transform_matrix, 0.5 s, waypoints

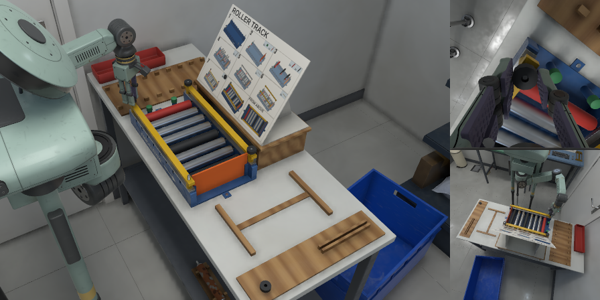R 475 392 131, 0 1 -100, 83 56 1, 27. Base. Camera 86 -857 1076, 38 62 -68, 86 -52 1
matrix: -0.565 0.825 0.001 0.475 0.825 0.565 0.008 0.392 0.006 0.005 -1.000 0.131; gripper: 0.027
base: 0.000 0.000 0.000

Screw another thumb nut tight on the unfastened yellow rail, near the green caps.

matrix: 0.509 0.861 0.003 0.475 0.861 -0.509 0.007 0.392 0.007 -0.001 -1.000 0.132; gripper: 0.023
